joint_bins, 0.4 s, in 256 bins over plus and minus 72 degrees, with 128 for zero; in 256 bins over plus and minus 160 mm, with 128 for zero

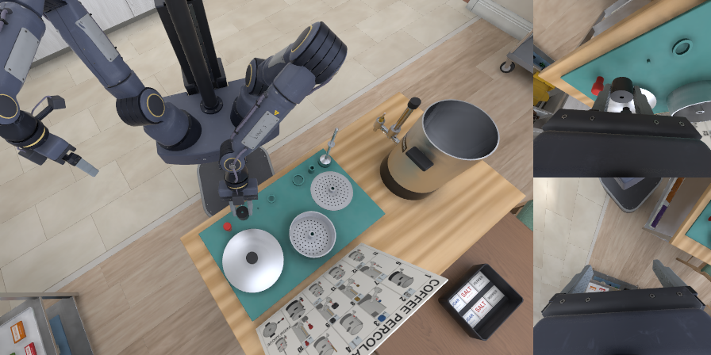R joints 23 -20 5 109 -17 85 22, 251 -360 293, 0 0 -100, 64 77 0, 110. L joints -8 40 29 120 -83 41 87, 426 17 74, 40 -9 -91, 21 98 0, 39. Torso joints 541. Base. Camera 680 55 872, -40 8 -91, 27 96 -3

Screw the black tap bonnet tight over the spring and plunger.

128 128 128 128 128 128 128 255 141 99 137 129 161 139 111 68 127 128 128 128
